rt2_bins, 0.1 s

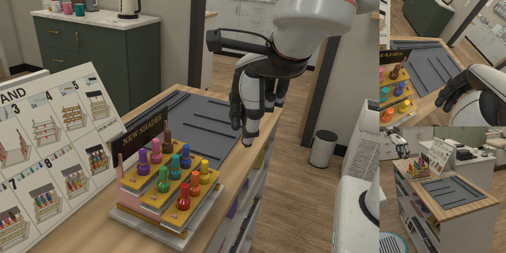R 412 164 225, 2 -3 -100, 46 -89 3, 35, tips 21 38 177, 34 94 178, 9 95 178, -14 57 93, -31 56 85. Base. Camera 299 673 509, 36 -79 -49, -90 -44 4

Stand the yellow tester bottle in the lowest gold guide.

1 128 128 128 128 128 128 190 128 128 128 128 128 128 128 128 128 128 128 128 128 128 128 128 128 128
